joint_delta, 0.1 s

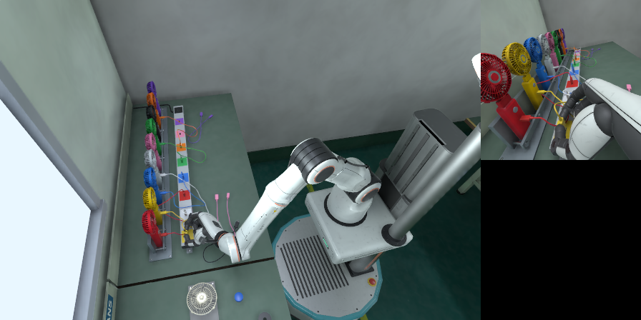R joints -11 38 113 102 -61 44, 714 -79 48, 74 -15 -65, -18 -98 2, 1, tips 24 51 154, 26 83 157, 9 64 89, -15 61 79, -32 59 72. Torso joints 479. Base. Camera 615 476 1137, -15 -62 -77, -97 25 -1

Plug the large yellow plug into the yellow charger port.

R500504497499500502499t501508497i501492496m500500500r500500500l500500500 B500500500
